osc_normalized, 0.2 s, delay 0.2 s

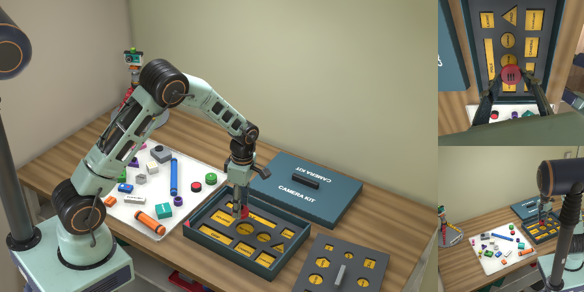R 523 -36 106, -1 1 -100, -87 -49 1, 53. Base. Camera -359 -1008 1307, 51 62 -59, 77 -64 -1

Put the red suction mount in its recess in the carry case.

[0.000, -0.003, -0.034, 0.000, 0.000, 0.000, 0.35, 0.000, 0.000, 0.000]
